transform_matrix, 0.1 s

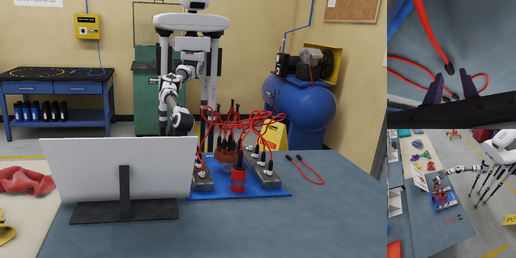R 881 -202 41, -19 -37 -91, 89 -45 0, 32. Base. Camera 2011 -248 605, -93 14 -33, 14 99 4
matrix: 0.413 0.891 -0.190 0.881 0.810 -0.455 -0.370 -0.202 -0.415 -0.001 -0.910 0.041; gripper: 0.032
base: 0.000 0.000 0.000

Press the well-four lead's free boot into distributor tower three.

matrix: 0.416 0.891 -0.184 0.879 0.813 -0.455 -0.363 -0.205 -0.407 0.002 -0.913 0.020
